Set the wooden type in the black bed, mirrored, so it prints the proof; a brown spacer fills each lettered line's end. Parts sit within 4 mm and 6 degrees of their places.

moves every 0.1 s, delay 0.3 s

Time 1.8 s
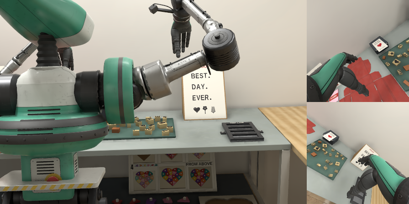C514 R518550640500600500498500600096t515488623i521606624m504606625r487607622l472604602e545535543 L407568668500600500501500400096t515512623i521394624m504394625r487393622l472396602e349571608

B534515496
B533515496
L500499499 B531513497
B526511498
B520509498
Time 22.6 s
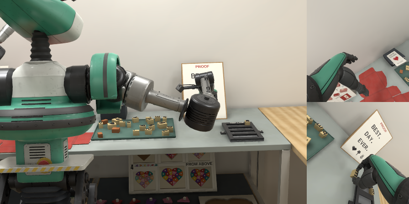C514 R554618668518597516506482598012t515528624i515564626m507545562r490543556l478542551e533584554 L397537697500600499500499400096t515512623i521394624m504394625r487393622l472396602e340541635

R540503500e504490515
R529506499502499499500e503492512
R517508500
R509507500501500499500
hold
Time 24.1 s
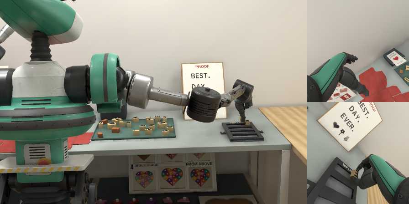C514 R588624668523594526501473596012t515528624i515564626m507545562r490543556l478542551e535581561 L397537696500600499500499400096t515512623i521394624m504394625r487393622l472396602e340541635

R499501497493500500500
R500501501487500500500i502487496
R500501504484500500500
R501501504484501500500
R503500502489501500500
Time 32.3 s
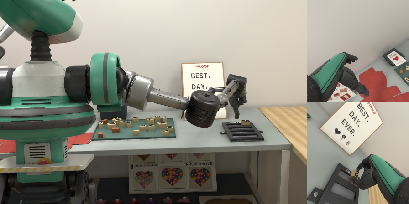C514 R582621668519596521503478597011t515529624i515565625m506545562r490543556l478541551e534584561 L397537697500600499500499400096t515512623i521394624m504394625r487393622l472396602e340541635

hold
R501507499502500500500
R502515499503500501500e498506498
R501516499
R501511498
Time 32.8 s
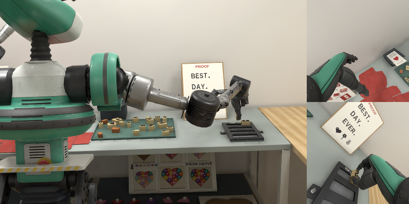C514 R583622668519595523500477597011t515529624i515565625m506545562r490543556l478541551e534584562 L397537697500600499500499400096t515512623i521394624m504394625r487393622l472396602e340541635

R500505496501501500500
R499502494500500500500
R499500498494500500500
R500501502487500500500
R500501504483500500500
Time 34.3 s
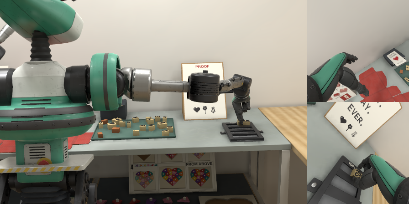C514 R585629668516599502500498600011t515530623i515566625m506545562r490543556l478541551e537569572 L397537697500600499500499400096t515512623i521394624m504394625r487393622l472396602e340541635

Rt500499500i500499500
Ri500501500
Rt500499500i500501500
R500499499t500498500i500502500
R500497500t500497500i500502500
R499492500t500494500i500505500m500499504r500498503l500499502
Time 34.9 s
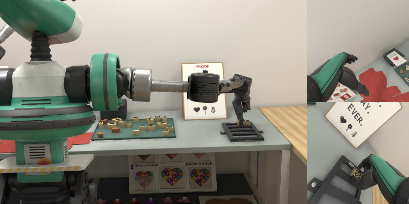C514 R585629668516599502500498600013t515529623i515568625m506545562r490543556l478541551e537569572 L397537697500600499500499400096t515512623i521394624m504394625r487393622l472396602e340541635

R497486500500499500500t500494501m500499506r500497504l501498505
R490480499499496501500t500495501m500500507r500498506l500499504
R483477497499491501500m500500506
R473484493500483501500m500500505l500500502
R465493490499476502500t500499500m500500504r500500502
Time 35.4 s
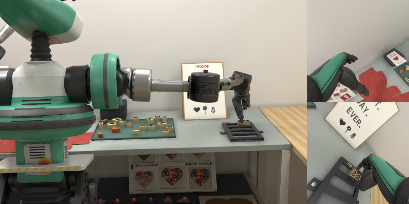C514 R584625668516599502499498600022t515522624i515573625m506544567r490540560l479540555e537569571 L397537697500600499500499400096t515512623i521394624m504394625r487393622l472396602e340541635

R458499488498470503500r500500502
R453500488498466503500r500500502l500500502e497511494
R450500487498465503500r500500502e499506497
R450500487498464503500e499503499
R450500487497464503500l501500501e500499502
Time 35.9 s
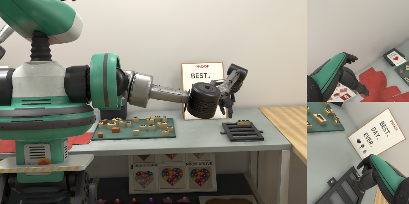C514 R567619663512599507461499592024t515520624i515574625m507544574r490540564l478540557e535579567 L397537697500600499500499400096t515512623i521394624m504394625r487393622l472396602e340541635

R450500488497464502500e501495504
R450501488497464502500e502492505
R450500487496464502500l500499500e503488508
R450500487496464501500e504483511
R450499488497465501500e504476511
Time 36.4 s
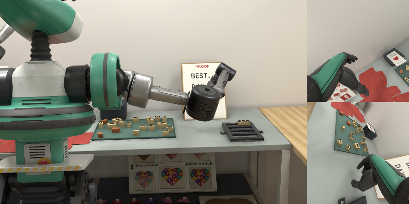C514 R542619656505600508413500549024t515520624i515574625m507544574r490540566l479540559e535580566 L397537697500600499500499400096t515512623i521394624m504394625r487393622l472396602e340541635

R453500488497466501500
R458500489497468500500e503439519
R466504490497473500500e498437523
R472508492498479500500e494456523
R481510495499486501500
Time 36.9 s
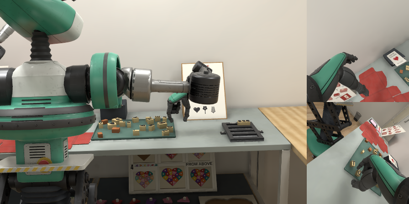C514 R518619650501600505400501493024t515520624i515574625m507544574r490540566l479539559e537569571 L397537697500600499500499400096t515512623i521394624m504394625r487393622l472396602e340541635

R490509497499491501500
R496506499
hold
hold
R500500499
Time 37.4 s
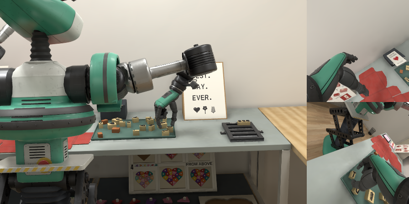C514 R505623646500600501409501459024t515520624i515574625m507544574r490540566l479539559e535549581 L397537696500600499500499400096t515512623i521394624m504394625r487393622l472396602e340541635

R500501499500499500500t500503500i500498500
R498509500t500508500i500492500
R497516501499499500500t500501500i500499500
R498515500t500506499i501494499m500500499r500500499l500501499
R499509500t500503500i500496500m499500500r500500501l501500500
R500504500500500500500
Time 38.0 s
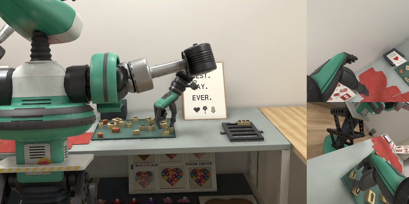C514 R505625646500600501409501458020t515523624i515571625m507544574r490540566l479539559e534548582 L397537696500600499500499400096t515512623i521394624m504394625r487393622l472396602e340541635

Rt500503500i500497500m500500501r500500501l500500501
Rt500501500i500498500
R500498500t501506498i501494498m500500499r500500498l500500499
R500492500t501510497i502490497m500500497r500500497l501500497
R500485499t501511497i502490497r500500497
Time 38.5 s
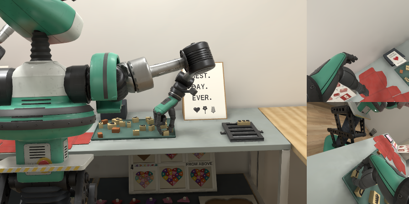C514 R504629646500600500410500457013t515527624i515566625m506544574r490540567l479539560e533548585 L397537696500600499500499400096t515512623i521394624m504394625r487393622l472396602e340541635

R501480499i501490498m500500497r500500497l501500497
R504479498500501500500m500500497r500500497
R510481498500505501500i501490497m500500497r500500497l500500498
R518485497500511501500m500500497r500500497l500500498
R525492497499516502500
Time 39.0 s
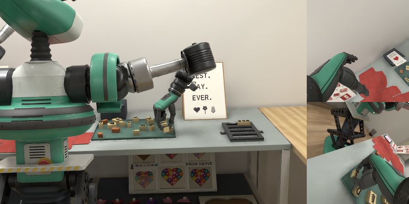C514 R505624646500600500410500457011t515529624i516565625m506544571r490540563l479539557e534548583 L397537697500600499500499400096t515512623i521394624m504394625r487393622l472396602e340541635

R529497497499520503500m500500497r500501497l500501498e504562476
R535500499500526504500e498569478
R542502499500532504500m500500497l500501498
R545500501500534503500m500501498r499501499
R545500504501535503500
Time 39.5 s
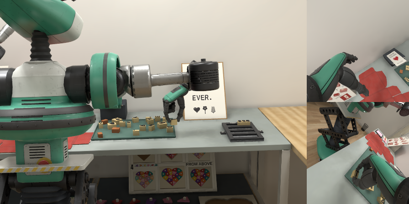C514 R515617645497600500403497478011t515529624i516565625m506544566r490540559l479539553e537565572 L397537696500600499500499400096t515512623i521394624m504394625r487393622l472396602e340541635

R545500508502535503500
R546500510502536503500m500501499r500501499l500501499
R546499512503536502500
R546499515504535501500
R545499518504535501500
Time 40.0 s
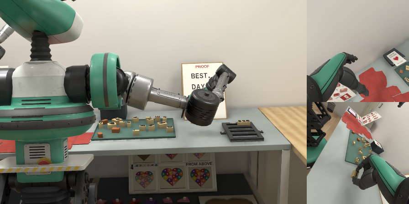C514 R537618647491599506408489538011t515529624i516565625m506545563r490541557l478541552e534585564 L397537696500600499500499400096t515512623i521394624m504394625r487393622l472396602e340541635

R545499520504536500500
R544499522504535500500
R541498523505533499500
R535501521504529498500
R527504517504524498500
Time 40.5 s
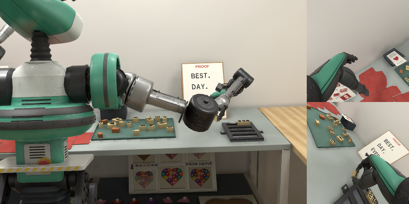C514 R561618657493598516451483585012t515529624i516565625m506546563r490542556l478541551e532588563 L397537697500600499500499400096t515512623i521394624m504394625r487393622l472396602e340541635

R519506513503517498500
R512507508502511498500
R506505504501506498500
R502503501501503499500
Re501498498
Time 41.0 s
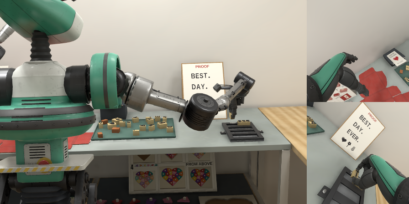C514 R577620667502597523495478597012t515529624i516565625m506546563r490542556l478541551e533588566 L397537697500600499500499400096t515512623i521394624m504394625r487393622l472396602e340541635

R500499500
hold
hold
R500501499500501499500
R501503499499503499500
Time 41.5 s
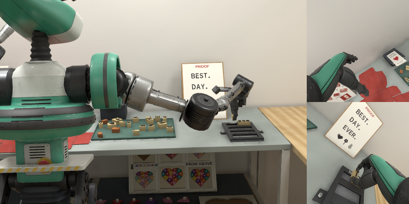C514 R579622668505597523500476597012t515529624i516565625m506546563r490542556l478541551e533587565 L397537697500600499500499400096t515512623i521394624m504394625r487393622l472396602e340541635

R501507499499503499500
R501511500
R500513499
R500510499
R500506497t502511498r500501500
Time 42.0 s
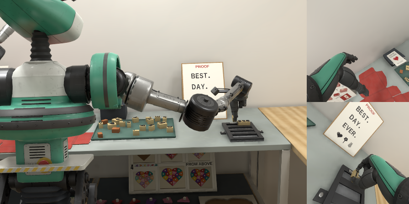C514 R579624668507597523503477597012t515529624i516565625m506546563r490542556l478541551e532588564 L397537697500600499500499400096t515512623i521394624m504394625r487393622l472396602e340541635

R500503495
R500501497495500500500
R500501501488500500500
R500501504484500500500
R501501504484500500500t501508497i501489497
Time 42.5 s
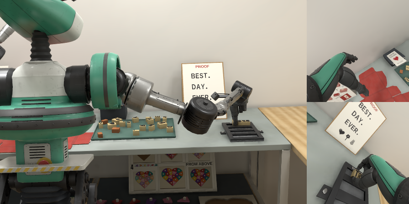C514 R579628667507597522503478597011t516530624i516566625m506546563r490543556l478541551e532590563 L397537697500600499500499400096t515512623i521394624m504394625r487393622l472396602e340541635

R504499502488500500500
R505498500e500496512
R505500500
R504501500500500501500
hold
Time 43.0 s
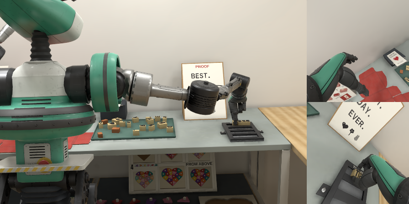C514 R579629668507600499502501600011t516530624i515566625m506546563r490543556l478541551e535578573 L396537697500600499500499400096t515512623i521394624m504394625r487393622l472396602e340541635

hold
R501500499t500507498
R501501499t500503499i500495499
R501500499t500499500i500501500
hold
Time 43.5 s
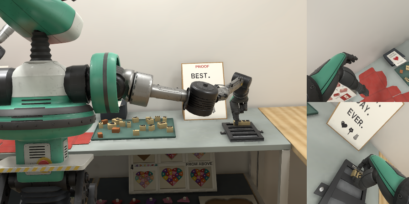C514 R580629669506600499502501600011t516530623i515566625m506546563r490543556l478541551e535579575 L397537697500600499500499400096t515512623i521394624m504394625r487393622l472396602e340541635

R501498499t500499500i500502500
R500497500t500498500i500502500
R499492500t500496500i500503500
R497486500500501501500t500493500i500504500m500499505r500499502l500499504
R490479499500503501500t499494501m500499506r500498506l500499503
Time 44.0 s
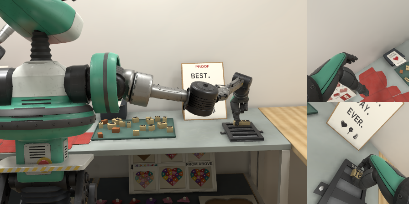C514 R581629668506600498502501600014t516528623i515569625m506546563r490543556l478541551e535579575 L397537697500600499500499400096t515512623i521394624m504394625r487393622l472396602e340541635

R479477499500506500500t499496501i500502500m500500506r500500505l501498505
R465484498500511500500m500500506r500500502l500500503e499511478
R456494495500516500500m500499505r500500502l500500503
R450499492499520499500t500499500m500499504
R444500492499523499500r500500502l500500502
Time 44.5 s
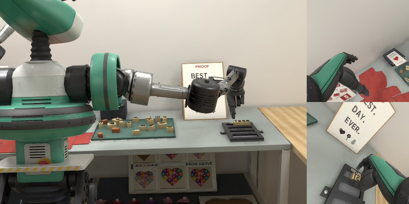C514 R575620668506600498509501600024t515521624i515573625m506545569r490542561l478540555e536576571 L397537697500600499500499400096t515512623i521394624m504394625r487393622l472396602e340541635

R441500492500524499500r500500502
R441500492500525499500r500500502l501500501
R441501492499525500500
R443501492498524500500r500499501l501499501
R451501493498520500500r500499501e509471522
